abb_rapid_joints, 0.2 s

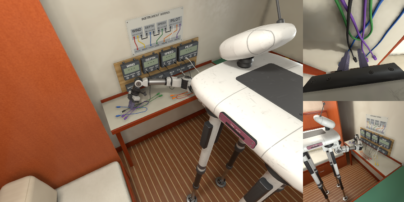R joints 13 77 -81 85 90 -72 -28, 734 389 820, -6 49 -87, -99 -11 0, 25. Torso joints 567. Base. Camera -188 524 1705, 69 -24 -68, -42 -90 -11
MoveAbsJ [12.7,77.1,-80.5,84.6,89.7,-71.8,-27.9], vmax, fine, tool0;
g_MoveTo 25.2;
Set_torso [567.0];
Set_base [0.0,0.0,0.0];

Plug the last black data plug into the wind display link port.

MoveAbsJ [12.7,77.2,-80.5,84.6,89.8,-71.9,-27.8], vmax, fine, tool0;
